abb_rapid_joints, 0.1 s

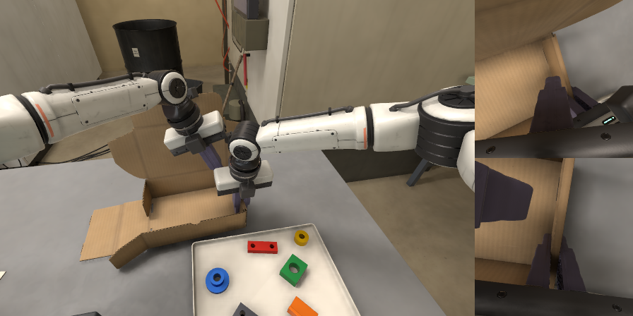R joints 92 21 -111 83 87 -66 60, 537 -91 25, 15 1 -99, 7 -100 0, 9. L joints 94 5 -102 54 114 -66 39, 585 -48 124, 4 -36 -93, -9 -93 35, 0. Torso joints 355. Base. Head -10 40. Camera 153 -15 534, 76 -13 -64, -17 -98 0
T_ROB_R: MoveAbsJ [91.7,20.7,-110.9,83.0,86.5,-65.5,60.2], vmax, fine, tool0;
T_ROB_R: g_MoveTo 8.9;
T_ROB_L: MoveAbsJ [94.2,5.4,-102.3,53.9,114.1,-66.2,39.0], vmax, fine, tool0;
T_ROB_L: g_MoveTo 0.0;
Set_torso [355.0];
Set_base [0.0,0.0,0.0];
Set_head [-10.0,39.9];

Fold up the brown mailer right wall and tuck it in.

T_ROB_R: MoveAbsJ [91.1,23.6,-111.3,84.2,86.0,-65.0,59.2], vmax, fine, tool0;
T_ROB_R: g_MoveTo 4.3;
T_ROB_L: MoveAbsJ [94.0,9.1,-100.3,59.5,113.9,-71.2,26.3], vmax, fine, tool0;
T_ROB_L: g_MoveTo 0.3;
Set_head [-9.9,39.8];
